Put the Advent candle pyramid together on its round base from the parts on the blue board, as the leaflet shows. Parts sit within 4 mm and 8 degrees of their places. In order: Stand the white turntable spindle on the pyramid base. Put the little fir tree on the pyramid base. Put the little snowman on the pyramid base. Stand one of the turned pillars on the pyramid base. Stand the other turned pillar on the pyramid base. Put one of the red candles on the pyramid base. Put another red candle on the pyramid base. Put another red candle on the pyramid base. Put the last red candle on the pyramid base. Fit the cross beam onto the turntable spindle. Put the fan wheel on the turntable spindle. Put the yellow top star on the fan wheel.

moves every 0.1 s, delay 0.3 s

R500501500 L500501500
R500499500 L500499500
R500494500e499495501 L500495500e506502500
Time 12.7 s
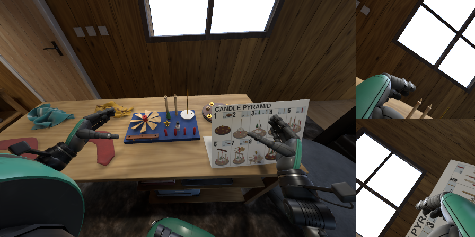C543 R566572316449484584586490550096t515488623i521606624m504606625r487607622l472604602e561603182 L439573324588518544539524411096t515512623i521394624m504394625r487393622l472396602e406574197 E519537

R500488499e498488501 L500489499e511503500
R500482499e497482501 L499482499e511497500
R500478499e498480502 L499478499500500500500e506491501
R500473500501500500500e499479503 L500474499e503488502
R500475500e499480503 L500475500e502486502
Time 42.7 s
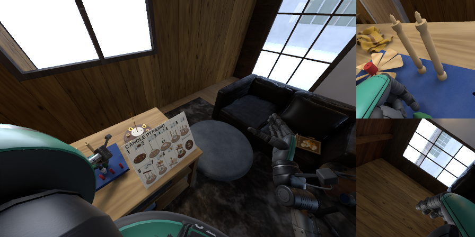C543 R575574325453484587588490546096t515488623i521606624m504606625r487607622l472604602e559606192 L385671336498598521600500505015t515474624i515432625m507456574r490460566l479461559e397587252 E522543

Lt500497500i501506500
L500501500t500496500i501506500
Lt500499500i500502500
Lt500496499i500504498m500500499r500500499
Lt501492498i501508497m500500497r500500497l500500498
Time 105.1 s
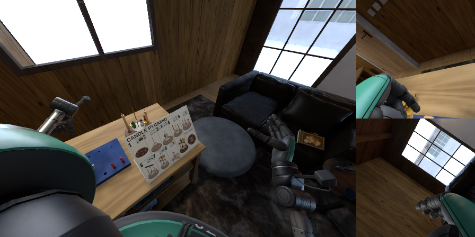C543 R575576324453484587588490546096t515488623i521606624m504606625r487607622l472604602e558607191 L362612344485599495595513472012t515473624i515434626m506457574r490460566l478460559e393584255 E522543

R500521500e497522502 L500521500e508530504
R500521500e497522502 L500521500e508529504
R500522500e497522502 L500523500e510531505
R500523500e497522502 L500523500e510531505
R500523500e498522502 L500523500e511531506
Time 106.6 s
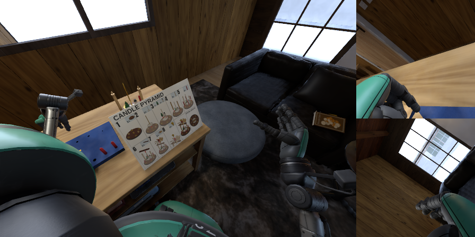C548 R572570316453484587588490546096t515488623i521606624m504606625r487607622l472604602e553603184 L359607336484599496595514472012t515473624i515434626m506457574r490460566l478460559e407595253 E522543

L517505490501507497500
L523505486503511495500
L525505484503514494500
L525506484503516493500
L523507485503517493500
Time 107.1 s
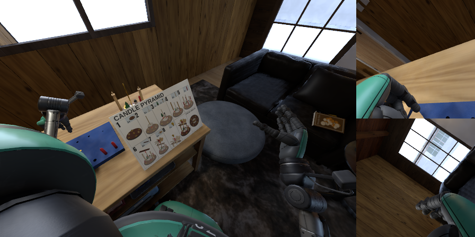C548 R572571316453484587588490546096t515488623i521606624m504606625r487607622l472604602e553603184 L363608335486599497594512468012t515473624i515434626m506457574r490460566l478460559e409596250 E522543

L521507487504517493500
L520507488504517493500
L519507489504517493500e501493472
L518507490504516493500e493486470
L517507490503516493500e489482470
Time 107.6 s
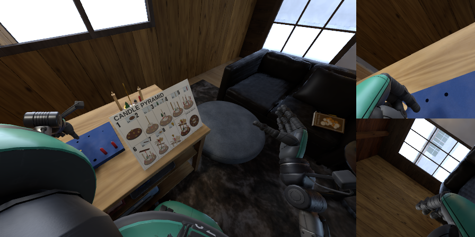C548 R572571316453484587588490546096t515488623i521606624m504606625r487607622l472604602e553603184 L375610328497600505582505443012t515473624i515434626m506457574r490460566l478460559e416599235 E522543

L516507490503517492500e489480471
L515508491504517492500e488479473
L515509492504517493500e488479476
L515511493504516493500e492483481
L514512494504516493500
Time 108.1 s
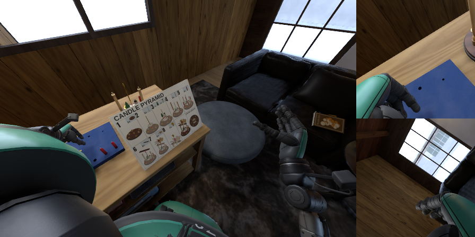C547 R572571316453484587588490546096t515488623i521606624m504606625r487607622l472604602e553603184 L386613323512599510562500421012t515473624i515434626m506457574r490460566l478460559e415592219 E522543

L512514495503515493500
L510515496503513494500
L508515499502509496500
L506514500501504498500
L504509501500502499500
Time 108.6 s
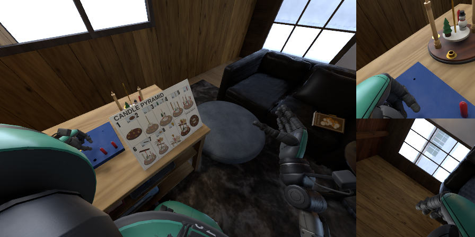C548 R572571316453484587588490546096t515488623i521606624m504606625r487607622l472604602e553603184 L394618319526596510537500407012t515473624i515434626m506457574r490460566l478460559e412585210 E522543

hold
hold
hold
L502508500
L504515501500499499500
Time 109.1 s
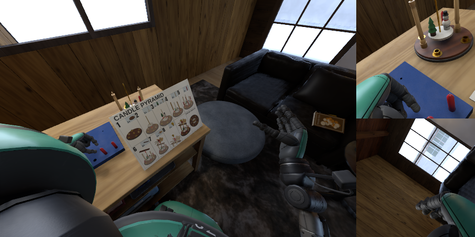C548 R572571316453484587588490546096t515488623i521606624m504606625r487607622l472604602e553603184 L397623319531595510528500404012t515473624i515434626m506457574r490460566l478460559e412585210 E522543

L505518501e499498498
L505517501e493492496
L504515501e494494497
L504512501t500497500i500504500e499499499
L503508501t500495500i500506500
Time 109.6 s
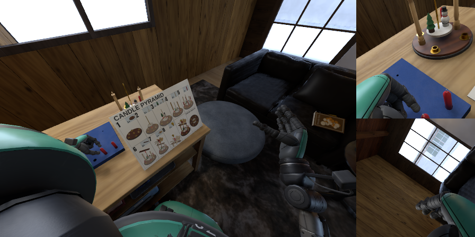C548 R572571316453484587588490546096t515488623i521606624m504606625r487607622l472604602e553603184 L398629319532594510529500404012t515473624i515434626m506457574r490460566l478460559e412585210 E522543

L501505500i500507500
Lt500496500i501507500
Lt500496500i501507500
Lt500496500
Lt500497499i500505498
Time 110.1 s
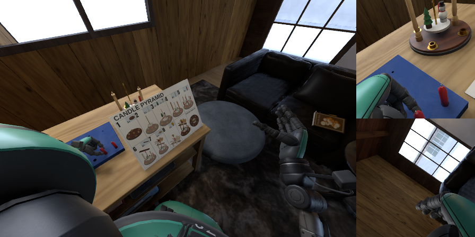C548 R572571316453484587588490546096t515488623i521606624m504606625r487607622l472604602e553603184 L399632320532594510529500404005t515468624i515440626m506457574r490460566l478460559e412585210 E522543

Lt500492497i501509496m500500498r500500498l501500498
Lt501490496i502511495m500500497r500500497
L500500500t501489496m500500497l501499497
L500492500t501488497i502511497m500500497r500500497
L500483501m500500497r500500497l500500498
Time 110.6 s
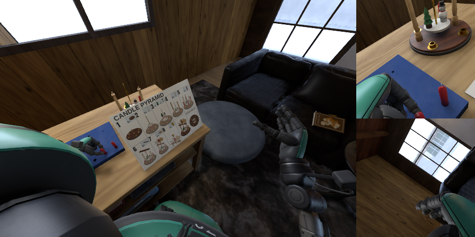C548 R572571316453484587588490546096t515488623i521606624m504606625r487607622l472604602e553603184 L399632320532594510529500404002t515468624i516443626m506457573r490460565l479460558e412585210 E522543

L501477505500499500500i502512496m500500497r500500497l500500498
L502474512501498500500m500500497r500500497l500500498
L506477528500497500500i502513495m500500497r500500497l500499498
L509482543500497500500t502488496m500500497l500499498
L510488552500496500500
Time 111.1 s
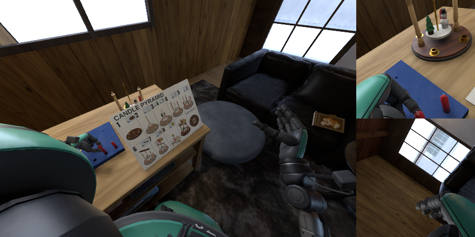C548 R572571316453484587588490546096t515488623i521606624m504606625r487607622l472604602e553603184 L400625321532594510530500405002t515467624i516443626m506457568r490460561l479460555e411584210 E522543

L511492553500496500500i501512496m500500497r500499498l500499498
L511494554500496501500
L512496554500496501500
L511499554501496500500m500499499r499498499
L511503553501496500500
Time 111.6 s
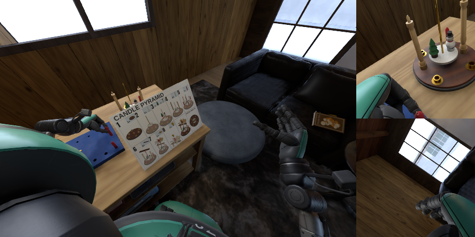C548 R572571316453484587588490546096t515488623i521606624m504606625r487607622l472604602e553603184 L404617344531594512536500407002t515467624i516443626m506456564r490460557l478458552e403588229 E522543

L510507548501496500500
L509511541501496501500
L507515526501497501500
L504516513501498500500
hold
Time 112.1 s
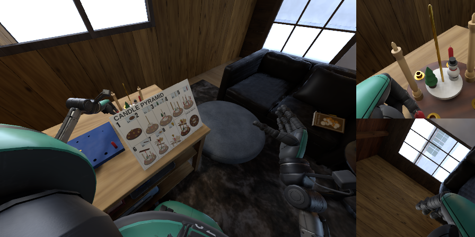C548 R572571316453484587588490546096t515488623i521606624m504606625r487607622l472604602e553603184 L409618372530594515543500410002t515467624i516443626m506455563r490458556l478458551e401589259 E522543

L500506500
hold
hold
hold
L500503500
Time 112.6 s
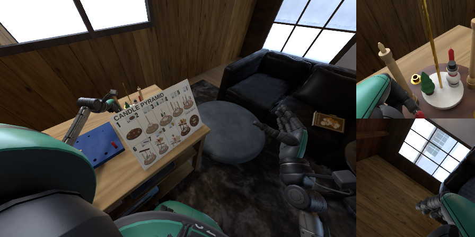C548 R572571316453484587588490546096t515488623i521606624m504606625r487607622l472604602e553603184 L410622376530594516545501410002t515467624i516443626m506455563r490458556l478458551e403590262 E522543

L499505500
L498506501501500500500
L498506501501500499500
L499506500
L500506500
hold
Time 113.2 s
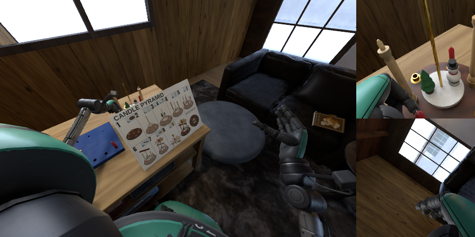C548 R572571316453484587588490546096t515488623i521606624m504606625r487607622l472604602e553603184 L410623376529594516544502410002t515467624i516443626m506455563r490458556l478458551e403591261 E522543

L500503500
L500503500
hold
L500504500
L500505500
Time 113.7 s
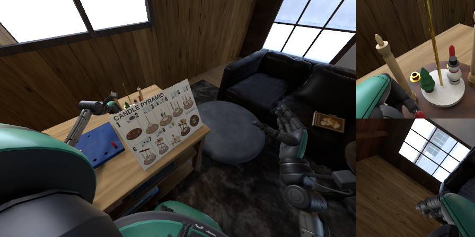C548 R572571316453484587588490546096t515488623i521606624m504606625r487607622l472604602e553603184 L410625376530594517545501410002t515467624i516443626m506455563r490458556l478458551e404591261 E522543

L500506500
L500506500
L500506500
L500506500
hold
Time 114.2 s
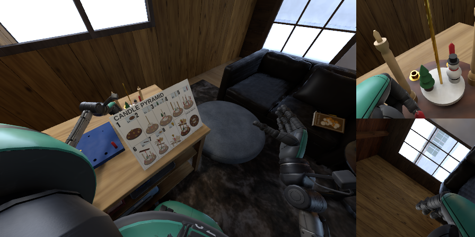C548 R572571316453484587588490546096t515488623i521606624m504606625r487607622l472604602e553603184 L410627376530594517545502410002t515467624i516443626m506455563r490458556l478458551e404591261 E522543

hold
hold
Lt501494499i501506498
Lt501500500i500501500
Lt500501500i500499500
Lt500501500i500498500
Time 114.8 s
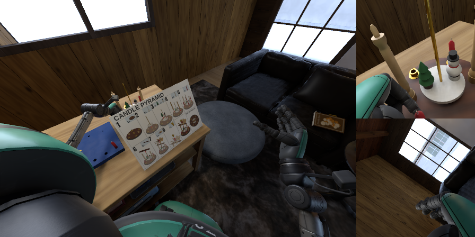C548 R572571316453484587588490546096t515488623i521606624m504606625r487607622l472604602e553603184 L410628376530594517545502410002t515466624i516443626m506455563r490458556l478458551e404592261 E522543

L500502500t500502500i500498500
Lt500503500i500497500
Lt500507500i499491499m500500503r500500503l501502502
Lt500505500i499493499m500501504r500501504l500501503
Lt499502500m500501508r500503504l501502505
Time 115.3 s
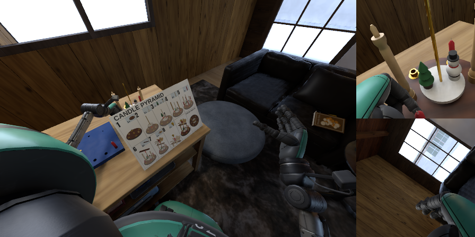C548 R572571316453484587588490546096t515488623i521606624m504606625r487607622l472604602e553603184 L410629376530594517545502410005t515469624i516441626m506455563r490458556l478458551e404592261 E522543

Lt500499500r500501505l500501504
L498496499r500501504
L496487498t500499500m500500502r500500504l500500502
L493478495i500501500m500500502
L490473492500499499500m500500502r500500502l500500502
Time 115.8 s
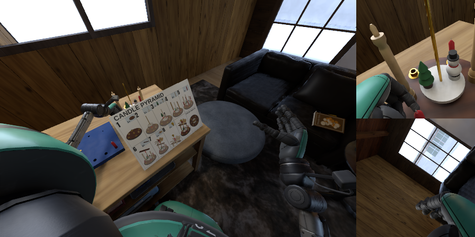C548 R572571316453484587588490546096t515488623i521606624m504606625r487607622l472604602e553603184 L410629376530594517545501410014t515474624i515433625m506457570r490460561l478460556e404592261 E522543

L490474481501497498500m500500502
L491481466502496497500l501500501e495500467
L493490453502495496500e501503453
L494496448502494496500l501501501
L496500447502494496500
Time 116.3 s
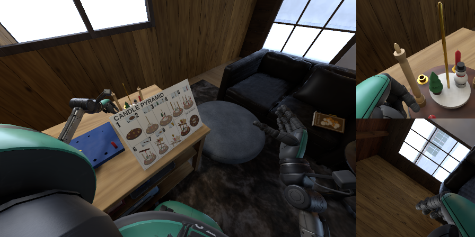C548 R572571316453484587588490546096t515488623i521606624m504606625r487607622l472604602e553603184 L406618372531593518546502411013t515473624i515433625m507457573r490460565l478460559e401590257 E522543

L497503448502495496500
L498506448502495496500
L499509448502494495500e518487444
L501513451501494495500e509475444
L503516458501495496500e505471452
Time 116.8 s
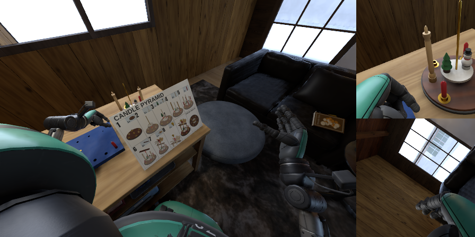C548 R572571316453484587588490546096t515488623i521606624m504606625r487607622l472604602e553603184 L404614347535590526555503416013t515473624i515434625m507457574r490460566l479461560e407592231 E522543

L504518472501496497500e508481468
L506517489501497497500
L505513499
L503508501
hold
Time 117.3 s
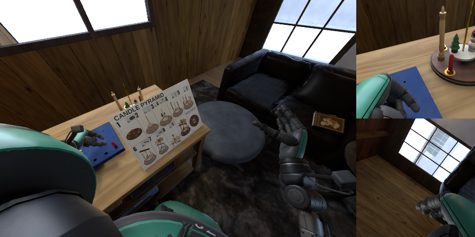C547 R572571316453484587588490546096t515488623i521606624m504606625r487607622l472604602e553603184 L405620325538587532563501422013t515473624i515434625m507457574r490460566l479461560e415583206 E522543

hold
hold
hold
L503507503
L506513506e495500504
L507516506e491498504
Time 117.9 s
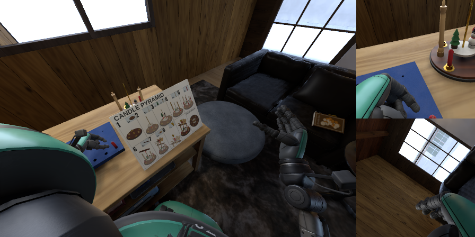C547 R572571316453484587588490546096t515488623i521606624m504606625r487607622l472604602e553603184 L406624325539586533564500423013t515473624i515434625m507457574r490460566l479461560e417584205 E522543

L507516505e493499504
L506514505e496501504
L505511504t500497500i500503500e496500504
L503508502t500495500i500505500e494497502
L502505501t500495500i500505500e493496500
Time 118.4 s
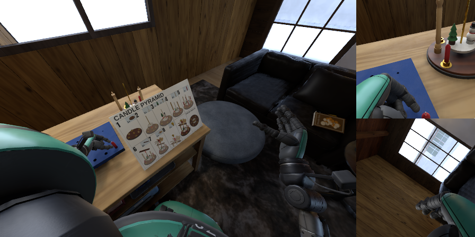C548 R572571316453484587588490546096t515488623i521606624m504606625r487607622l472604602e553603184 L409629327539586532564500423013t515473624i515434625m507457574r490460566l479461560e415584207 E522543

Lt500495500i501505500e495496500
Lt500496500i501505500
Lt500496500i501505500
L500502500500501500500t500499499i500502499
Lt500494498i500506498m500500499r500499499l500499499
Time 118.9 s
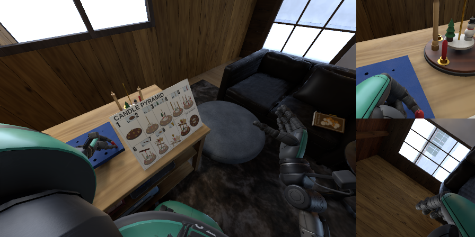C548 R572571316453484587588490546096t515488623i521606624m504606625r487607622l472604602e553603184 L410632328539586533564500423004t515467625i516439626m507457574r490460566l479461560e412583208 E522543

Lt501490496i501510496m500500497r500500497l500500497
L500499500t501488496i502511496l501500497
L500491500m500500497r500500497l501500497
L499482501t501489497m500500497r500500497l501499497
L496478508501500501500m500500497
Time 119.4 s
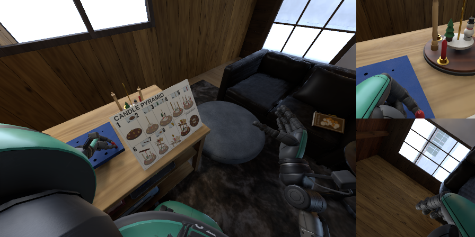C547 R572571316453484587588490546096t515488623i521606624m504606625r487607622l472604602e553603184 L410632328539586532563500422002t515466624i516441625m507457573r490460565l479461559e412583208 E522543

L491479518502501502500m500500497r500500497l500500498
L484485534504503502500m500500497r500499497l500500498
L479492547505503503500
L476497553505503503500m500500497r500499498l500499498
L477499554505503503500
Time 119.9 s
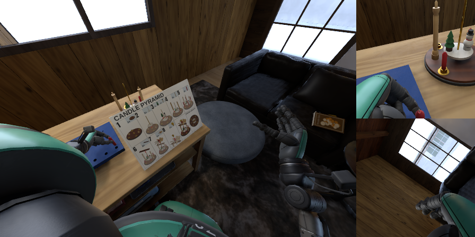C547 R572571316453484587588490546096t515488623i521606624m504606625r487607622l472604602e553603184 L408624332538586533563502422001t515466624i516442625m507457568r490460560l479460554e409583211 E522543

L478500555504503503500
L480500556503503502500m500499498r500499499l500499499
L482500556502503502500
L483500557501503501500
L486500558499503500500r499499499
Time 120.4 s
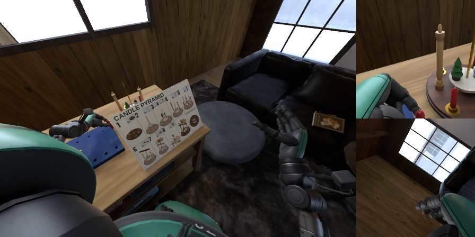C548 R572571316453484587588490546096t515488623i521606624m504606625r487607622l472604602e553603184 L397621358537585538557511419001t515465624i516442625m507457564r490459557l479459552e397585234 E522543

L489500558498504500500
L494500552497504500500e500476559
L498499546497503499500e507479554
L503499542496503498500
L515501539495503497500
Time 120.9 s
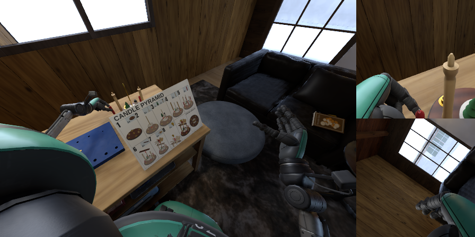C547 R572571316453484587588490546096t515488623i521606624m504606625r487607622l472604602e553603184 L389621387539586534551511415002t515465624i516442625m507455563r490458556l478458551e392578265 E522543

L525503532495504498500
L525506519497503499500
L517508508
hold
hold
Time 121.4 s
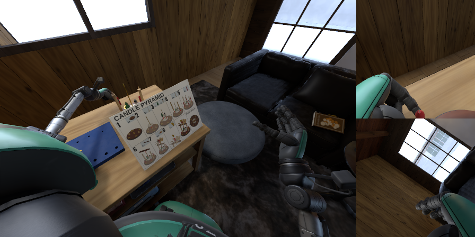C548 R572571316453484587588490546096t515488623i521606624m504606625r487607622l472604602e553603184 L393620407544586525546502411002t515465624i516442625m507455563r490458556l478458551e402572291 E522543

L501501500
hold
hold
L499502500499500500500
L499504501
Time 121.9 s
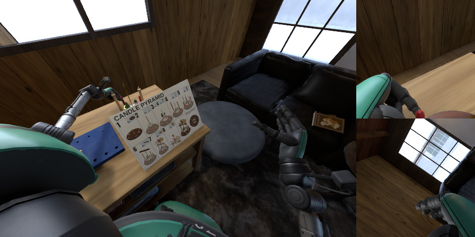C547 R572571316453484587588490546096t515488623i521606624m504606625r487607622l472604602e553603184 L397622409545586524545501411002t515465624i516442625m507455563r490458556l478458551e404572294 E522543

L500505501499500500500
L501506502499500500500
L500507501498500500500
L500506501
L500506501
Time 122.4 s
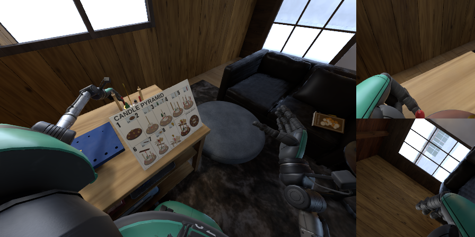C547 R572571316453484587588490546096t515488623i521606624m504606625r487607622l472604602e553603184 L398623409545586523545500411002t515465624i516442625m507455563r490458556l478458551e405572294 E522543

hold
L500503500
L499503500
hold
L500504501
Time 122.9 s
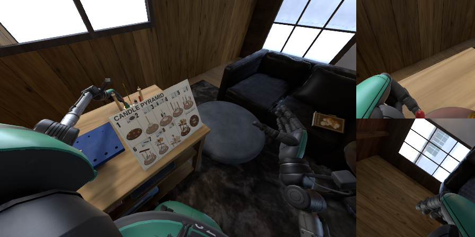C547 R572571316453484587588490546096t515488623i521606624m504606625r487607622l472604602e553603184 L398625410545587521545499411002t515465624i516442625m507455563r490458556l478458551e407572296 E522543

L500505501
L500506500
L500506500
L500507500
L500506500
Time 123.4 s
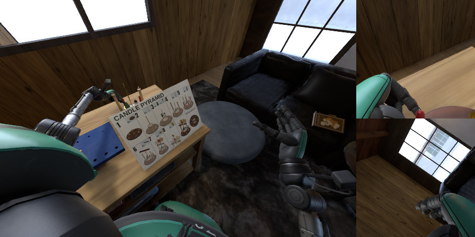C547 R572571316453484587588490546096t515488623i521606624m504606625r487607622l472604602e553603184 L398627410545587522545499411002t515465624i516442625m507455563r490458556l478458551e408572297 E522543

hold
hold
Lt502490497i501509497r500499500
Lt501496499i501504499
Lt500501500i500499500r500501500
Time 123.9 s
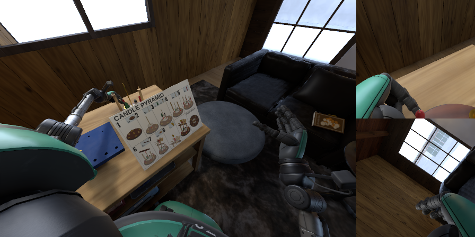C547 R572571316453484587588490546096t515488623i521606624m504606625r487607622l472604602e553603184 L398629410545587522545499411002t515465624i516442625m507455563r490458556l478458551e408573297 E522543

Lr500501500
Lt500502500i500499500
Lt500502500i500498500
Lt500504500i500496500
Lt500504500i499495500m500499504r500500503l500500503
Lm500501504r500501504l500501503
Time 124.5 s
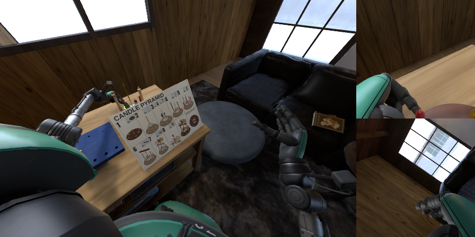C547 R572571316453484587588490546096t515488623i521606624m504606625r487607622l472604602e553603184 L398629410545587522545499411005t515467624i516440625m507455563r490458556l478458551e408573297 E522543

Lt500502500m499501508r500501507l501502506
hold
L496495499r500501504l500500503
L491486497m500500502r500500502l500500502
L485475493m500500502r500500502
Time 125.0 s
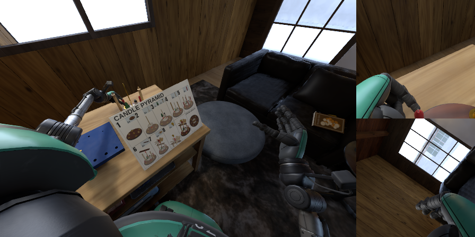C547 R572571316453484587588490546096t515488623i521606624m504606625r487607622l472604602e553603184 L398629409545587522545499411011t515472624i515434625m507456567r490459561l478460555e408573297 E522543

L482469490500501500500m500500502
L479467482500502500500m500500502l501500501
L477469472500504499500
L478474462500505499500e468493462
L480480455500506499500e474500458
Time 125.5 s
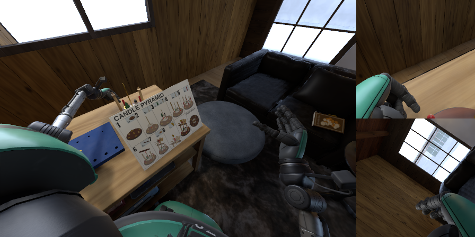C548 R572571316453484587588490546096t515488623i521606624m504606625r487607622l472604602e553603184 L393620407544587522545499411012t515472624i515434625m506457572r490460565l478460559e402571293 E522543

L482487450500506500500l500501500e481505455
L483491448500506500500
L485497447500506499500
L486501446499507499500
L486503446499507500500
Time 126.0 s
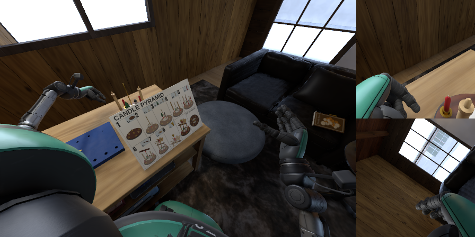C548 R572571316453484587588490546096t515488623i521606624m504606625r487607622l472604602e553603184 L382607384546587518537500407012t515472624i515434625m506457574r490460566l479461559e388571268 E522543

L488504446500506500500
L489507445500506499500
L490509445500506499500
L491511445499507499500
L492512446499507499500
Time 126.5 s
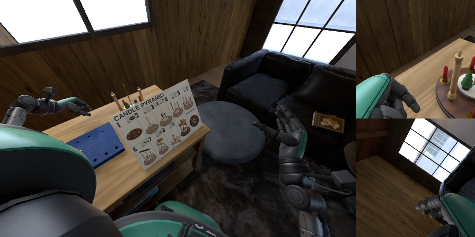C547 R572572316453484587588490546096t515488623i521606624m504606625r487607622l472604602e553603184 L376606360547587514528500404012t515472624i515434625m506457574r490460566l479461559e389577251 E522543

L493513446500507499500e510502465
L494515446500506499500
L495517446500506500500
L496518447500507500500
L498520451500507499500
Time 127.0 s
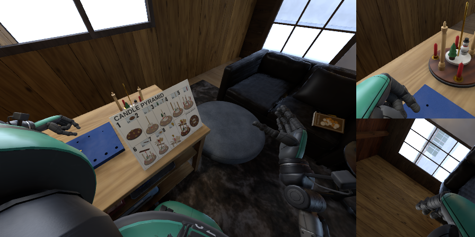C548 R572572316453484587588490546096t515488623i521606624m504606625r487607622l472604602e553603184 L372611329549587508516500401012t515472624i515434625m506457574r490460566l479461559e396581229 E522543

L500521457499507499500
L503520471499505499500
L506518485500503500500
L505513495500502500500
hold
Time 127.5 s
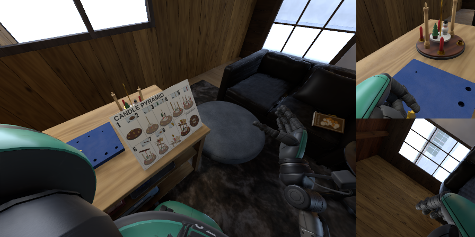C547 R572571316453484587588490546096t515488623i521606624m504606625r487607622l472604602e553603184 L371619306550587503506500400012t515472624i515434625m506457574r490460566l479461559e402582218 E522543

hold
L504508500500499499500
L508514500
L510516500499500499500
L509515500
